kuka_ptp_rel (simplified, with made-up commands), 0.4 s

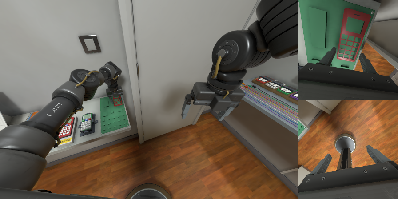R joints 136 27 -97 133 -70 39 -159, 353 -159 320, 0 0 -100, 0 -100 0, 110. L joints 89 9 -126 28 -71 31 -41, 690 304 31, 0 0 -100, 41 -91 0, 73. Torso joints 823. Camera 133 5 595, 72 5 -69, 7 -100 0

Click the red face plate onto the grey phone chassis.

R: PTP_REL {A1 0.01, A2 0.17, A3 -0.01, A4 0.12, A5 0.00, A6 -0.01, A7 -0.03}
L: PTP_REL {A1 -0.93, A2 -0.62, A3 -1.01, A4 -1.10, A5 0.99, A6 0.79, A7 0.27}
